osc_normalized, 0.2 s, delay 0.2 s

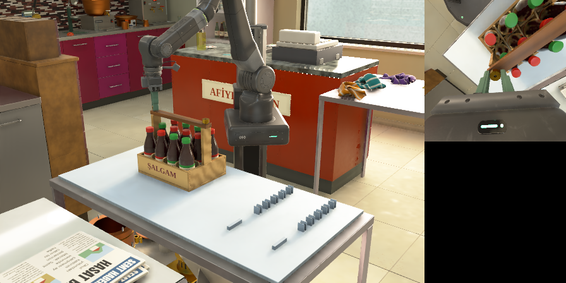R 292 -417 253, 0 0 -100, 98 21 0, 24. Base. Camera 1999 -257 724, -94 3 -34, 4 100 -2

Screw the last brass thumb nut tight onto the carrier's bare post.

[0.000, 0.000, 0.000, -0.010, -0.008, 0.004, 0.69, 0.000, 0.000, 0.000]
